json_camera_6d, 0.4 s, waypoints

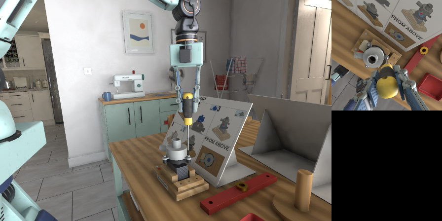R 70 -17 579, 4 98 20, 98 0 -22, 30. Base. Camera 374, -4 -98 -20
{"arm": {"position": [0.070, -0.017, 0.579], "rotation": [0.212, -0.207, 0.955, 0.976, 0.000, -0.216], "gripper": 0.030}, "base": [0.000, 0.000, 0.000]}

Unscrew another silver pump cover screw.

{"arm": {"position": [0.072, -0.014, 0.577], "rotation": [0.872, -0.137, 0.471, 0.488, 0.154, -0.859], "gripper": 0.021}, "base": [0.000, 0.000, 0.000]}
